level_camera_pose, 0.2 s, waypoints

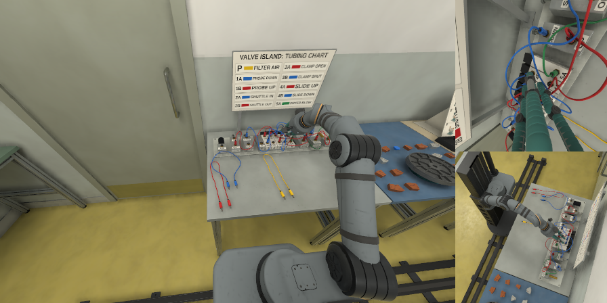R 341 533 720, -7 76 65, 89 34 -30, 28. Base. Head -5 44. Camera 635, 0 69 72, 100 0 0
R585633430493576565589534470028 B500500500 E500500

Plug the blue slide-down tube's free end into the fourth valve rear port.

R585624422492578562590533470028
